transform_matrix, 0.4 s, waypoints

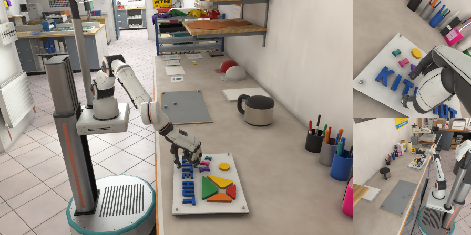R 488 -625 56, 1 0 -100, 100 -10 1, 30, tips 20 31 177, 21 101 178, 9 64 90, -14 60 80, -31 59 73. Base. Camera 379 -1636 764, 6 90 -43, 100 -9 -4
matrix: 0.099 0.995 0.007 0.488 0.995 -0.099 -0.003 -0.625 -0.002 0.007 -1.000 0.056; gripper: 0.030; thumb: 0.020 0.031 0.177; index: 0.021 0.101 0.178; middle: 0.009 0.064 0.090; ring: -0.014 0.060 0.080; little: -0.031 0.059 0.073
base: 0.000 0.000 0.000

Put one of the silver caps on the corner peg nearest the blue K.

matrix: 0.112 0.994 0.009 0.488 0.994 -0.112 -0.002 -0.626 -0.001 0.009 -1.000 0.057; gripper: 0.028; thumb: 0.021 0.034 0.177; index: 0.021 0.099 0.178; middle: 0.009 0.062 0.105; ring: -0.014 0.057 0.094; little: -0.030 0.055 0.085
base: 0.000 0.001 0.000
